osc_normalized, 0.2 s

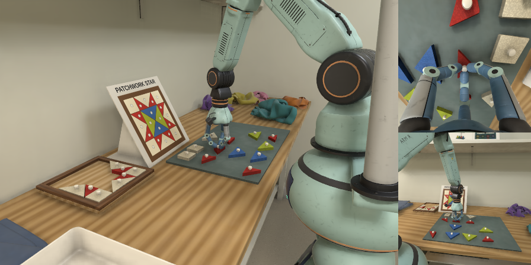R 381 -170 35, -1 0 -100, 86 -51 -1, 8, tips 0 -14 145, 12 7 145, -8 4 145. Base. Camera 16 740 419, 42 -85 -33, -90 -44 1

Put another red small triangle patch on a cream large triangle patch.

[0.000, 0.001, 0.037, 0.000, 0.000, 0.000, 1.00, 0.000, 0.000, 0.000, 0.000, 0.000, 0.000, 0.000, 0.000, 0.000, 0.000, 0.000, 0.000]
